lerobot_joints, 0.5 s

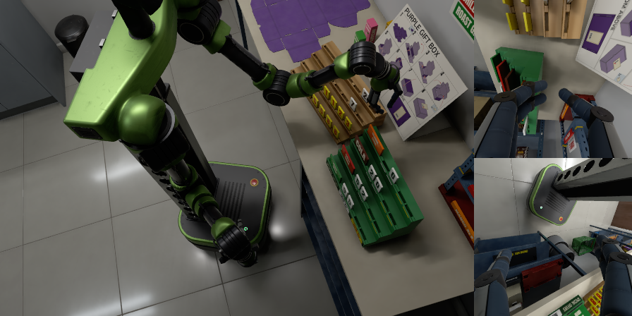R joints 42 -12 135 4 -110 -162, 279 -346 925, -17 47 -87, -52 71 48, 126, tips 0 -75 146, 12 74 147, -12 74 147. L joints -8 35 102 -14 -93 -143, 686 133 1103, 18 -22 -96, 87 49 5, 18, tips 0 18 146, 12 -17 147, -12 -17 147. Torso joints 634. Base. Camera 497 -622 2210, -22 41 -89, 97 19 -15
{"right_j1.pos": 42.0, "right_j2.pos": -12.2, "right_j3.pos": 134.8, "right_j4.pos": 3.8, "right_j5.pos": -109.9, "right_j6.pos": -161.9, "right_grip.pos": 100, "right_thumb_x.pos": 0.0, "right_thumb_y.pos": -74.9, "right_thumb_z.pos": 145.6, "right_index_x.pos": 11.5, "right_index_y.pos": 73.7, "right_index_z.pos": 146.7, "right_middle_x.pos": -11.5, "right_middle_y.pos": 73.7, "right_middle_z.pos": 146.7, "left_j1.pos": -8.2, "left_j2.pos": 35.0, "left_j3.pos": 102.0, "left_j4.pos": -14.1, "left_j5.pos": -93.3, "left_j6.pos": -143.0, "left_grip.pos": 14, "left_thumb_x.pos": 0.0, "left_thumb_y.pos": 17.6, "left_thumb_z.pos": 145.8, "left_index_x.pos": 11.5, "left_index_y.pos": -17.0, "left_index_z.pos": 147.0, "left_middle_x.pos": -11.5, "left_middle_y.pos": -17.0, "left_middle_z.pos": 146.8, "t1.pos": 633.8, "forward.pos": 0.0, "left.pos": 0.0, "turn_left.pos": 0.0}

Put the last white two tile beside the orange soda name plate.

{"right_j1.pos": 42.0, "right_j2.pos": -12.2, "right_j3.pos": 134.8, "right_j4.pos": 3.7, "right_j5.pos": -109.8, "right_j6.pos": -161.9, "right_grip.pos": 100, "right_thumb_x.pos": 0.0, "right_thumb_y.pos": -74.8, "right_thumb_z.pos": 145.6, "right_index_x.pos": 11.5, "right_index_y.pos": 73.6, "right_index_z.pos": 146.7, "right_middle_x.pos": -11.5, "right_middle_y.pos": 73.6, "right_middle_z.pos": 146.7, "left_j1.pos": 4.5, "left_j2.pos": 23.6, "left_j3.pos": 112.2, "left_j4.pos": -8.5, "left_j5.pos": -89.6, "left_j6.pos": -149.2, "left_grip.pos": 14, "left_thumb_x.pos": 0.0, "left_thumb_y.pos": 17.7, "left_thumb_z.pos": 145.8, "left_index_x.pos": 11.5, "left_index_y.pos": -17.6, "left_index_z.pos": 147.0, "left_middle_x.pos": -11.5, "left_middle_y.pos": -17.4, "left_middle_z.pos": 147.2, "t1.pos": 633.7, "forward.pos": 0.1, "left.pos": 0.0, "turn_left.pos": 0.0}
